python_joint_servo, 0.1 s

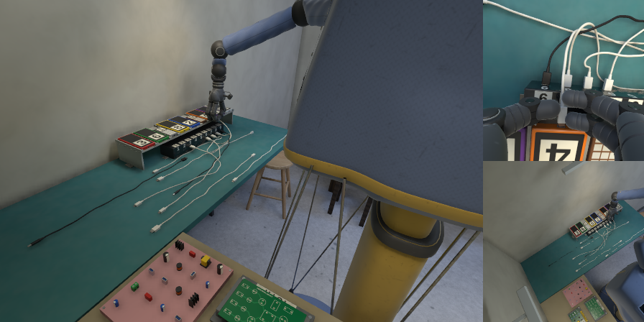R joints 91 55 -116 90 -62 5 34, 764 -465 95, -1 9 -100, -1 100 9, 3, tips 0 -16 158, 15 7 159, -15 13 159. Torso joints 849. Base. Camera -7 686 629, 40 -77 -49, -87 -49 5
arm.servo_j([1.583, 0.954, -2.030, 1.566, -1.079, 0.082, 0.599])
arm.gripper.move(0.003)
arm.move_thumb(0.000, -0.016, 0.158)
arm.move_index(0.015, 0.007, 0.159)
arm.move_middle(-0.015, 0.013, 0.159)
torso.move(0.849)
base.move(0.000, 0.000, 0.000)

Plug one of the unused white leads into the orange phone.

arm.servo_j([1.580, 0.949, -2.029, 1.556, -1.077, 0.085, 0.596])
arm.gripper.move(0.000)
arm.move_thumb(0.000, -0.005, 0.152)
arm.move_index(0.015, -0.001, 0.155)
arm.move_middle(-0.015, 0.006, 0.156)
